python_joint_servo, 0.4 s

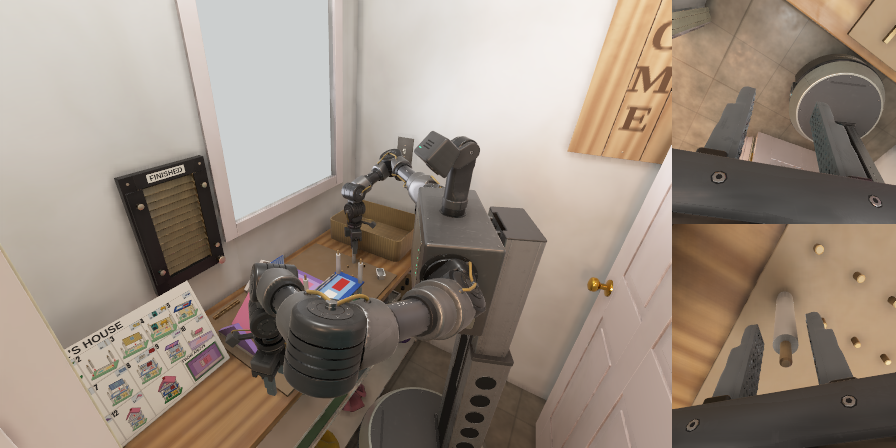R joints 105 70 -127 122 -68 -7 -60, 372 -452 89, 0 0 -100, -31 95 0, 36. L joints 127 51 -128 120 -72 16 -32, 448 368 242, 0 -1 -100, -11 -99 1, 46. Torso joints 759. Base. Camera 217 827 924, 16 -86 -48, -98 -18 -1
right.servo_j([1.832, 1.221, -2.214, 2.124, -1.182, -0.125, -1.041])
right.gripper.move(0.036)
left.servo_j([2.215, 0.888, -2.227, 2.090, -1.258, 0.277, -0.561])
left.gripper.move(0.046)
torso.move(0.759)
base.move(0.000, 0.000, 0.000)

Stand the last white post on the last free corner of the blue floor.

right.servo_j([1.808, 1.216, -2.218, 2.115, -1.159, -0.142, -1.048])
right.gripper.move(0.009)
